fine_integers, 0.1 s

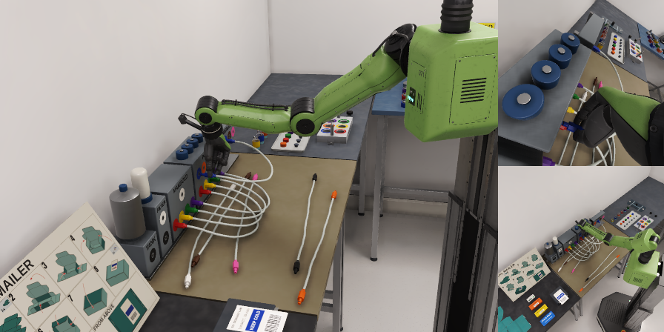R 589 -404 980, 23 28 -93, -53 -77 -36, 8, tips 14 32 124, 23 55 126, 7 55 125, -10 43 56. Base. Camera 690 1109 1720, -13 -89 -43, -98 17 -6
58931,-40363,97962,-26623,8402,-1922,796,1408,3241,12428,2341,5539,12625,685,5536,12473,-988,4287,5553,0,0,0

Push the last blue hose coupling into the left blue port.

59706,-40850,98051,-26519,8363,-2009,0,1724,5391,11669,2082,4259,12118,514,4666,11992,-986,4291,5546,0,0,-3
